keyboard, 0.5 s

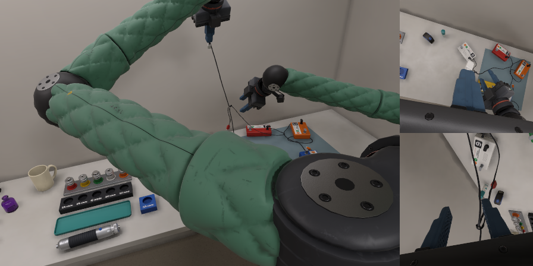R 133 524 1011, -46 71 54, -10 56 -82, 46. L 11 237 952, -10 88 47, 95 -6 31, 0. Camera 845, -4 54 84, 100 8 0

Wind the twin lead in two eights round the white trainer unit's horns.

R> d2 w1 L> d1 w1
